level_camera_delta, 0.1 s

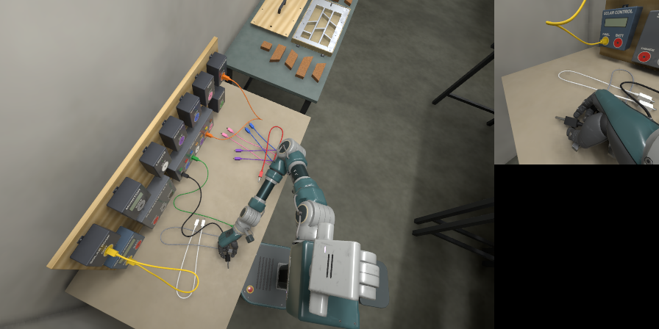R 19 1187 68, 9 78 -62, -99 0 -15, 12, tips 15 28 125, 15 66 127, 6 44 75, -10 40 66, -22 39 60. Base. Camera 1211, 8 91 40, 100 -9 0

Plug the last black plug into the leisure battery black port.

R500507497500500500501t500500500i500500500m500500500r500500500l500500500
